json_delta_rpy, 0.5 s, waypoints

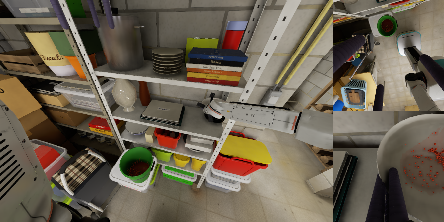R 817 -66 1094, 77 14 -62, 53 -70 49, 9. L 481 348 1579, 0 0 -100, 0 -100 0, 116. Camera 140 23 1585, 75 21 -63, 27 -96 0

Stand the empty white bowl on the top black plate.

{"right": {"position": {"x": -0.9, "y": -0.7, "z": -7.9}, "rotation": {"roll": -0.8, "pitch": -0.4, "yaw": 0.0}, "grip": 0.00}, "left": {"position": {"x": -0.4, "y": 0.2, "z": 0.1}, "rotation": {"roll": 0.0, "pitch": -0.1, "yaw": 0.0}}}
